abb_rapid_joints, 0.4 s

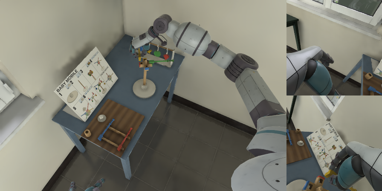R joints 79 51 -52 72 86 -65 -40, 853 -414 354, 11 -7 -99, 67 74 2, 11, tips 21 42 153, 34 73 154, 9 73 154. L joints 3 29 -1 135 13 -73 90, 547 262 223, 43 -54 -72, -63 -75 19, 119, tips 21 14 152, 30 -130 154, 6 -130 154. Torso joints 528. Base. Camera 248 224 1251, 36 -41 -84, -73 -68 2
T_ROB_R: MoveAbsJ [78.8,51.1,-52.1,71.8,86.2,-64.6,-39.8], vmax, fine, tool0;
T_ROB_R: g_MoveTo 10.5;
T_ROB_R: Set_thumb [21.3,42.3,152.5];
T_ROB_R: Set_index [33.6,73.4,154.2];
T_ROB_R: Set_middle [9.2,73.1,154.1];
T_ROB_L: MoveAbsJ [2.9,29.3,-0.7,134.7,13.4,-73.0,90.0], vmax, fine, tool0;
T_ROB_L: g_MoveTo 119.0;
T_ROB_L: Set_thumb [21.4,13.5,151.9];
T_ROB_L: Set_index [29.9,-129.6,153.6];
T_ROB_L: Set_middle [5.8,-130.1,154.5];
Set_torso [528.0];
Set_base [0.0,0.0,0.0];

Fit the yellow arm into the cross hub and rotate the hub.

T_ROB_R: MoveAbsJ [79.0,52.2,-51.7,66.8,90.9,-66.2,-48.8], vmax, fine, tool0;
T_ROB_R: g_MoveTo 0.0;
T_ROB_R: Set_thumb [23.2,60.7,146.6];
T_ROB_R: Set_index [31.8,63.9,151.2];
T_ROB_R: Set_middle [8.5,64.5,150.2];
T_ROB_L: MoveAbsJ [3.0,29.4,-0.6,134.7,13.5,-73.1,90.0], vmax, fine, tool0;
T_ROB_L: Set_thumb [21.3,13.5,151.9];
